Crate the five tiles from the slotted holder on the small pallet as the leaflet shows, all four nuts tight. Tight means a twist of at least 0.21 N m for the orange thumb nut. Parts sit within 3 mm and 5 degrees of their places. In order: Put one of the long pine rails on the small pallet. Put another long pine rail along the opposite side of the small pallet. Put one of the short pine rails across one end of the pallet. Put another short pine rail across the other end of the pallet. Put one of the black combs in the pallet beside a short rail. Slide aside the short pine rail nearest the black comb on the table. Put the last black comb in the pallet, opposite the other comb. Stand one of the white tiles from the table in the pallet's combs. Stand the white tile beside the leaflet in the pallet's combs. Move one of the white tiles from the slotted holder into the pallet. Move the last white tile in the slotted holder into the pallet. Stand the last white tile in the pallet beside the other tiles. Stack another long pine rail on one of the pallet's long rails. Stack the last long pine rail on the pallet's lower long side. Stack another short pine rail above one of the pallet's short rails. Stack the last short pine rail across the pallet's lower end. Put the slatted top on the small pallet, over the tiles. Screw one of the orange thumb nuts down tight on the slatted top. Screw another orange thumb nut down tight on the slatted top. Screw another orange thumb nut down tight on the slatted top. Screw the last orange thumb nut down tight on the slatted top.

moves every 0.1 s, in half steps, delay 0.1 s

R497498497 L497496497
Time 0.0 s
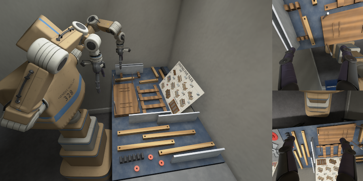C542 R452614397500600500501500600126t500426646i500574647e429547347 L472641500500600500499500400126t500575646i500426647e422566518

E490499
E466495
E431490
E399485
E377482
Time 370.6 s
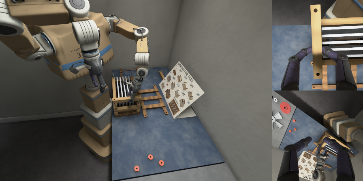C542 R461590357500600500435500576032t500475646i500524646e408517350 L493656404465593494484500599019t500517645i500481646e511569459

L498506504
L498508504
L500508504
L500508504
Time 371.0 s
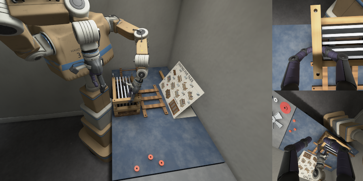C542 R461590357500600500435500576032t500475646i500524646e408517350 L492659404465593494484500599019t500517645i500481646e511571459

L498508504
L498508504
L500506504
hold
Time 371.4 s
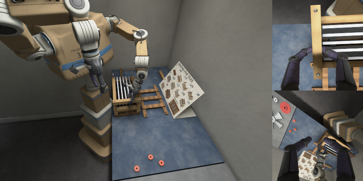C542 R461590357500600500435500576032t500475646i500524646e408517350 L492661404465593494484500599019t500517645i500481646e510572459

hold
hold
L498502502t500477489i500536480
L498508502t500483493i500528487
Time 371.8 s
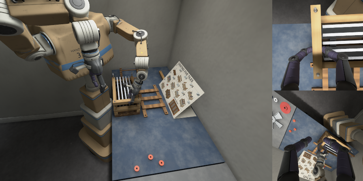C542 R461590357500600500435500576032t500475646i500524646e408517350 L493661404465593494484500599019t500517645i500481646e510572459

L498512504t500486495i500523490
L498510504t500489496i500520492
Lt500490497i500517494
L500500504t500493498i500512496
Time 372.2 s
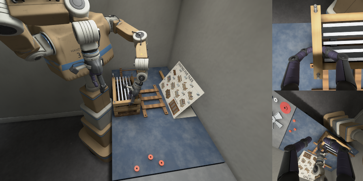C542 R461590357500600500435500576032t500475646i500524646e408517350 L492664404465593494484500599020t500518646i500481646e509574458

Lt500497499i500504499
Lt500500499i500499500
Lt500503500i500497500
Lt500504500i500496500
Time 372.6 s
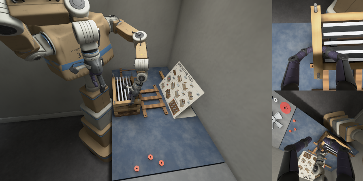C542 R461590357500600500435500576032t500475646i500524646e408517350 L493664404465593494484500599024t500520646i500479647e509574458

Lt500503500
L498498504i500499500
hold
hold
hold
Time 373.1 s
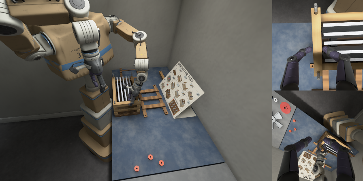C542 R461590357500600500435500576032t500475646i500524646e408517350 L493664404465593494484500599030t500523646i500477647e509574458

L500488504
L500476504
L498458504
L499444506500502500500t500504500i500497500
L512444523500508498500
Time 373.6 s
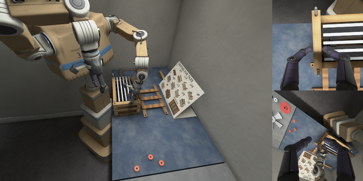C542 R461590357500600500435500576032t500475646i500524646e408517350 L493658404465593494484501599030t500523646i500477647e511570459

L527454545502516496500
L547470571503526492500e531460533
L561486591505534492500e530466537
L570496604505538490500e529470545
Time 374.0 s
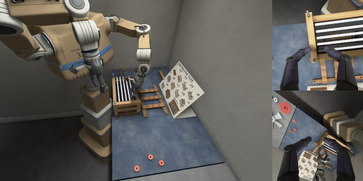C542 R461590357500600500435500576032t500475646i500524646e408517350 L500651414469595499497500600036t500527646i500474647e518562467

L570498604505540490500e528470543
L568498602505540490500
L570496602505540490500
L568498602505540488500
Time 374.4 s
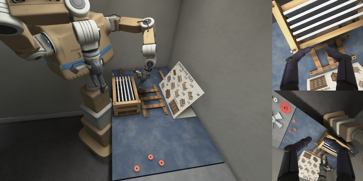C542 R462589357500600500435500576032t500475646i500524646e408517349 L515651435476597510525497597036t500527646i500474647e524556478

L566498601505540488500
L566498601505540488500
L568496602503538490500
L566498601503538490500
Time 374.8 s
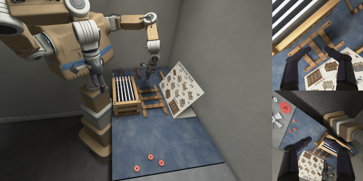C542 R462589357500600500435500576032t500475646i500524646e408517349 L529651456487598517551491586036t500527646i500474647e528552490

L566498599501538488500
L566496599499540488500
L568496602497540490500e508506591
L568496602497540490500e503514601
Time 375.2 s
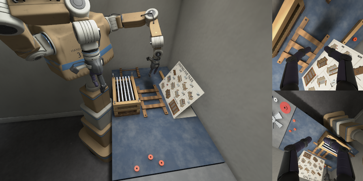C542 R462589357500600500435500576032t500475646i500524646e408517349 L544651476500598518572487569036t500527646i500474647e530550508

L568498604497538490500e497522602
L568498604497540488500e489526603
L566498601495540487500e482530599
L564498599495538487500e474530594
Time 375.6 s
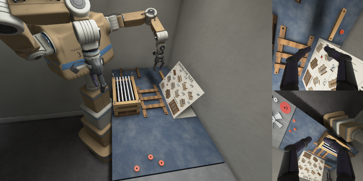C542 R462589358500600500435500576032t500475646i500524646e408517349 L559651497511598514587484547036t500527646i500474647e528555530

L566496599495538489500e469530589
L561500591497536490500e471526569
L556510582497534490500e477524550
L544530563497526492500e487526525
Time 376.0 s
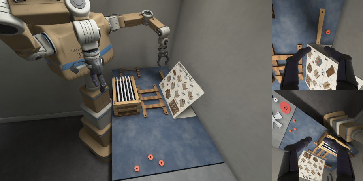C542 R462589358500600500435500576032t500475646i500524646e408517349 L573652517520598507595479524036t500527646i500474647e522560545

L527554545499518494500
L514576524
L504586504500504496500
L498592498
